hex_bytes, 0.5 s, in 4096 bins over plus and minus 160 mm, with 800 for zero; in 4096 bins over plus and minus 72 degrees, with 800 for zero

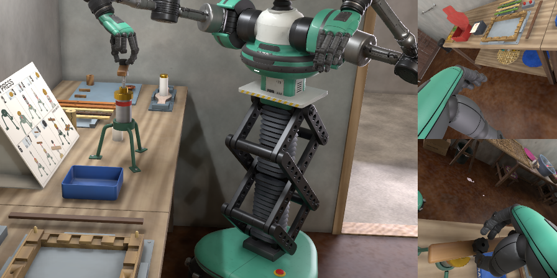R -240 342 1560, 0 100 0, 86 0 -50, 31, tips 15 23 124, 24 70 125, 7 70 125, -10 41 66, -21 39 60. L 323 274 1326, 0 100 0, 65 0 76, 96, tips 15 12 123, 21 -106 124, 4 -106 125, -13 -107 122, -28 -104 102. Base. Camera 1472, 2 35 94, 100 -5 0

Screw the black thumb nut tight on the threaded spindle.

800800800800800800C678068428008007B48007FF7C97FE800800800800800800800800800800800800000800800800800800800800800800800800800800800800800800800
